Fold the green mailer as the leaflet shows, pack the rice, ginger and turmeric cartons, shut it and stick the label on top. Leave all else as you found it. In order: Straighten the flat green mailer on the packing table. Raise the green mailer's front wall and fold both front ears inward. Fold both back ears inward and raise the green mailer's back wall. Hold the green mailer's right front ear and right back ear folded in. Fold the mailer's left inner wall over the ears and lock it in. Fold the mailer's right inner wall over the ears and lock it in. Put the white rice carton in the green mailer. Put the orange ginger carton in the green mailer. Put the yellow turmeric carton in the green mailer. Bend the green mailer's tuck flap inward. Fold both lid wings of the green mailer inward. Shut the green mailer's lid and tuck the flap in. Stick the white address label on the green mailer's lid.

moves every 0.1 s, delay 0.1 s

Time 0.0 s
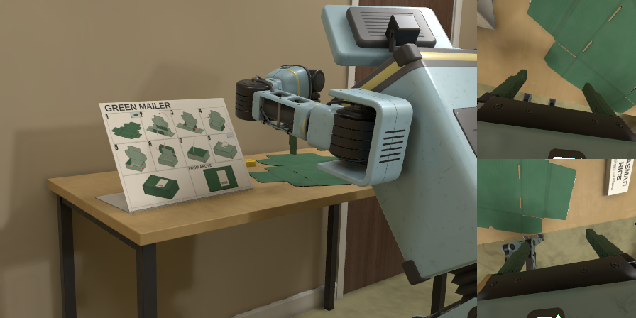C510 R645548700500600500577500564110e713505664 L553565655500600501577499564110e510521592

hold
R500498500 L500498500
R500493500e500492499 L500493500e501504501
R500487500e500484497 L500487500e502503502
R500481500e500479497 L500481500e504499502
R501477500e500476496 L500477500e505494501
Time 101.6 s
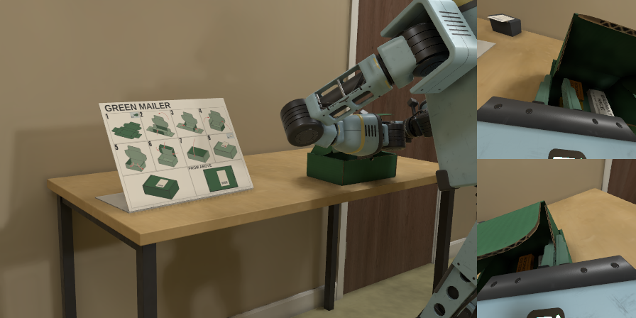C510 R619558703451530582587506549002e695517712 L577564664444529578581498559023e540535588

L461498478495502499508e472471459
L456494486492502496500e473463459
R500500500 L454489496488502493520e475454463
L464483505484506492500
L482477512482512492500
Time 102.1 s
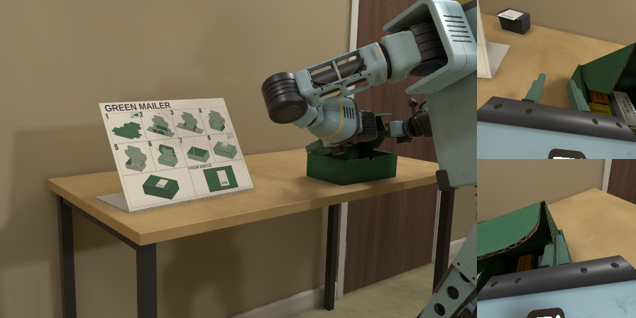C510 R619558703452530582587506549002e695517712 L556561656451544575584501554043e527518569

L493474514482516492511
L496474514483516492500
L496475512483516492500
L499475511483516493512
L505475511481519496500e499465515
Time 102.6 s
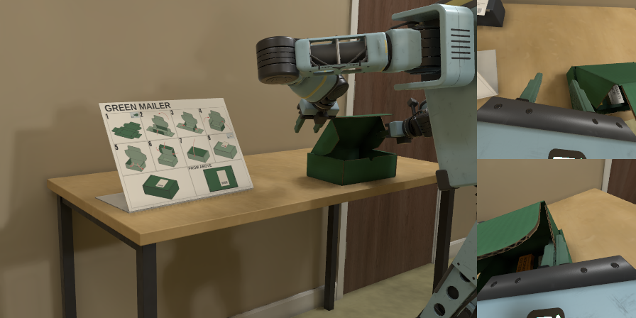C510 R619558703452530582587506549002e695517712 L552547663480572567596502527061e522496562

L513476512480523499512
L517476511479526500500
L519476510479526501512
L519475509479527501500
L521477510479527502508
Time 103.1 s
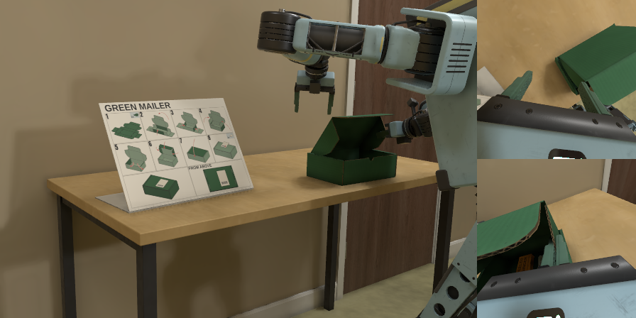C510 R619558703452530582587506549002e695517712 L559534669504592539598503483091e523480576

L530484516482526504500
L540493523486525507511e528485561
L543499526487525508500e535488562
L543499526488524508500e541490560
L544499527492520506500
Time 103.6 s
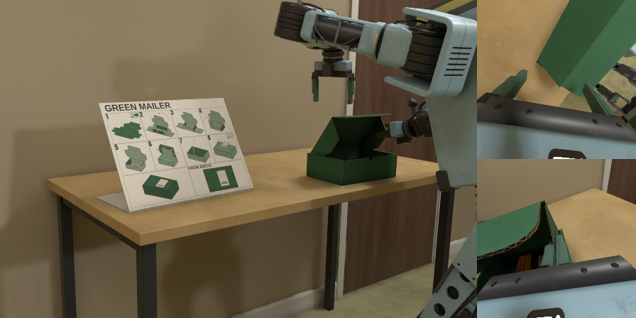C510 R619558703452530582587506549002e695517713 L577528680505600507579501439110e536472606

L545502528495516504500
L544503529498512502500
L544504530500509501500e541503533
L542506529501508500500e541504529
L537509525501508500500e537507524
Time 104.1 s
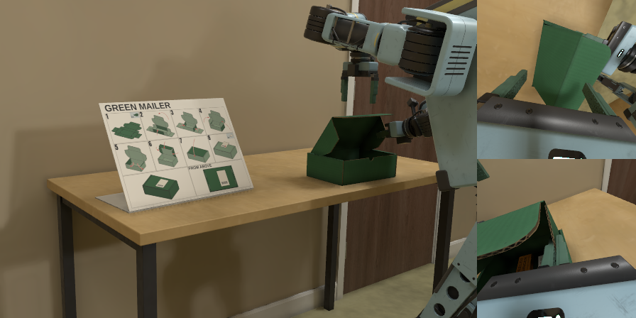C510 R619558703452530582587506549002e695517713 L601529696500600500561500421110e558472630

L523519515e523512516
L508526505e506514506
L500518500
L498507499
hold
